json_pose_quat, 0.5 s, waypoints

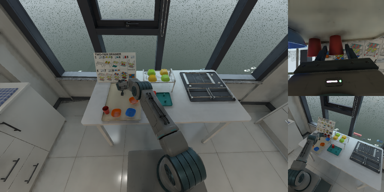R 844 292 46, 81 -2 -59, 2 100 0, 60. Base. Camera 2 146 790, 66 -4 -75, -6 -100 0
{"arm": {"position": [0.844, 0.292, 0.046], "rotation": [0.452, 0.010, 0.892, -0.005], "gripper": 0.060}, "base": [0.000, 0.000, 0.000]}

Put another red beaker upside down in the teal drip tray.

{"arm": {"position": [0.845, 0.292, 0.046], "rotation": [0.452, 0.007, 0.892, -0.010], "gripper": 0.051}, "base": [0.000, 0.000, 0.001]}
